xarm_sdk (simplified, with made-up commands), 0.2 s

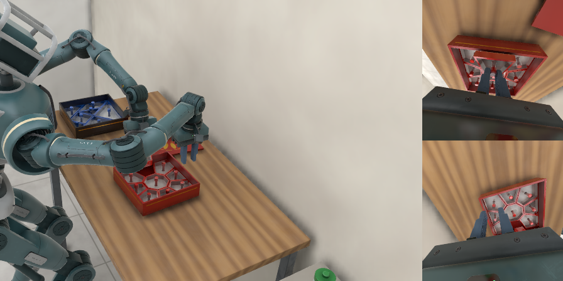R 500 -333 176, 1 1 -100, -100 0 -1, 26. L 421 -156 110, -3 -36 -93, 100 -7 0, 13. Base. Camera -184 -1435 1103, 48 69 -55, 85 -52 9
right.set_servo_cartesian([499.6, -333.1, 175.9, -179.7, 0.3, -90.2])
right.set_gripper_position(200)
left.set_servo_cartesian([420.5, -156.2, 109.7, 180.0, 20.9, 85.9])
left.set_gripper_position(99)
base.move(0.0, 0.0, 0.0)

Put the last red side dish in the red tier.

right.set_servo_cartesian([499.5, -332.9, 176.0, -179.7, 0.3, -90.2])
left.set_servo_cartesian([424.6, -160.1, 105.7, 180.0, 20.9, 85.9])
left.set_gripper_position(0)
base.move(0.0, 0.1, 0.0)
